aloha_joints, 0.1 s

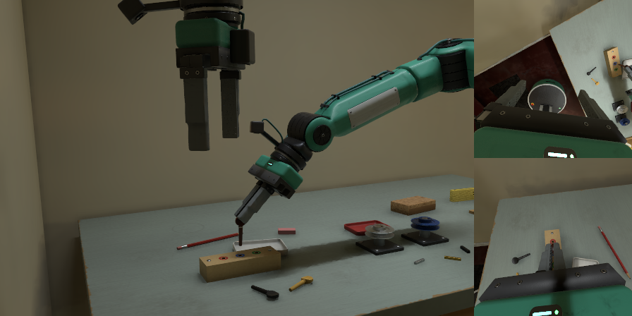R joints 101 54 -118 94 90 -27 2, 729 -281 911, 57 40 -72, 62 -78 6, 4. L joints 106 13 -92 68 104 -97 55, 678 32 1099, 0 0 -100, 0 -100 0, 110. Torso joints 589. Camera 519 530 1150, 26 -95 -15, -97 -26 -3
[1.851, 0.235, -1.602, 1.192, 1.810, -1.702, 0.968, 1.00, 1.759, 0.937, -2.059, 1.645, 1.566, -0.463, 0.034, 0.04, 0.589]

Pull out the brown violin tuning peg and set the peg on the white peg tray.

[1.851, 0.234, -1.602, 1.191, 1.810, -1.702, 0.968, 1.00, 1.772, 0.955, -2.063, 1.653, 1.540, -0.495, -0.202, 0.00, 0.589]
